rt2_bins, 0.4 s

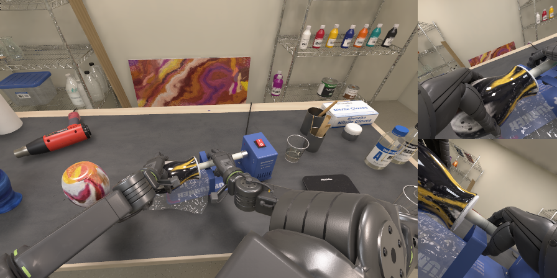R 403 -417 74, 59 -20 -78, 68 -40 61, 38, tips 13 14 105, 18 66 105, 3 64 105, -10 65 102, -23 66 92. L 461 -283 106, 0 -44 -90, -81 52 -26, 81, tips 2 14 100, 12 -96 101, 0 -96 101, -12 -96 99, -27 -92 83. Camera 106 -68 607, 50 -55 -67, -75 -66 0

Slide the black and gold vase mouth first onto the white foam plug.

0 123 123 132 128 128 128 105 128 122 128 131 134 128 128 134 128 128 135 128 128 134 128 130 136 134 128 128 128 1 132 139 123 130 118 120 129 119 122 129 121 123 128 120 121
